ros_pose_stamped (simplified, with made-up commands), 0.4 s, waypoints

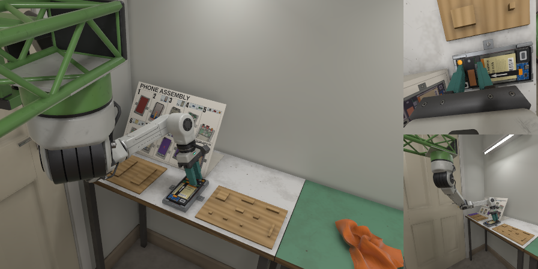R 856 -89 838, -7 -31 -95, -98 20 0, 31. Base. Camera -99 -337 1597, 84 21 -50, 27 -96 6
pose: {position: {x: 0.8564, y: -0.0891, z: 0.8380}, orientation: {x: 0.624, y: -0.764, z: 0.101, w: 0.126}}
gripper: {position: 0.0307}
base: {forward: 0.0000, left: 0.0000, turn_left: 0.000}

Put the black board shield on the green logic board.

pose: {position: {x: 0.8570, y: -0.0892, z: 0.8452}, orientation: {x: 0.624, y: -0.764, z: 0.102, w: 0.126}}
gripper: {position: 0.0296}
base: {forward: 0.0001, left: 0.0000, turn_left: 0.000}
